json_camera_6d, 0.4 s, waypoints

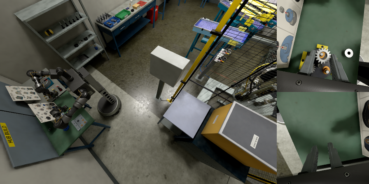R -1269 93 1487, 8 43 90, -65 71 -28, 24. L -1098 256 1416, -31 9 95, 64 -72 28, 34. Base. Camera 2245, -9 -43 -90
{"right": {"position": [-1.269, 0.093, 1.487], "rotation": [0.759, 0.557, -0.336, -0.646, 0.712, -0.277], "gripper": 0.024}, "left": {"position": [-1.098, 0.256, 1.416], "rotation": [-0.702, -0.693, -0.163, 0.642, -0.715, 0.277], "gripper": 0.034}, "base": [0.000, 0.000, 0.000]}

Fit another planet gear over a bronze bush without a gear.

{"right": {"position": [-1.269, 0.093, 1.487], "rotation": [0.759, 0.557, -0.337, -0.646, 0.711, -0.277], "gripper": 0.024}, "left": {"position": [-1.098, 0.262, 1.435], "rotation": [-0.703, -0.693, -0.164, 0.641, -0.716, 0.278], "gripper": 0.022}, "base": [0.000, 0.000, 0.000]}
